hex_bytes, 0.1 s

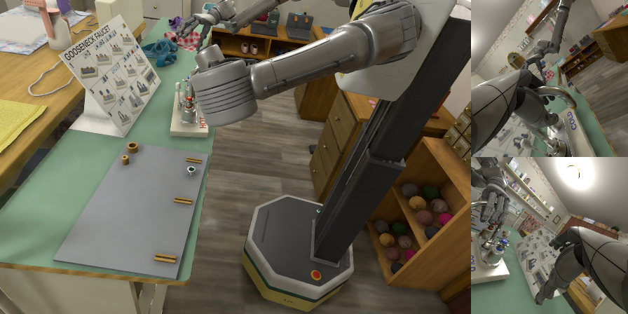R -129 448 1213, -40 79 -47, -52 -62 -60, 104, tips 9 -10 133, 25 112 135, 6 113 135, -11 113 131. L -40 480 972, -10 91 40, 7 41 -91, 29, tips 15 -28 134, 25 -73 136, 6 -73 135, -12 -73 131. Base. Camera 1479, 8 66 75, 99 -12 0

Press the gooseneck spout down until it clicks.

80080080080080080000080080080080080080080080080080080080081D80F81E7BB83A7EBB72800800800800800800800800800800800800800800800
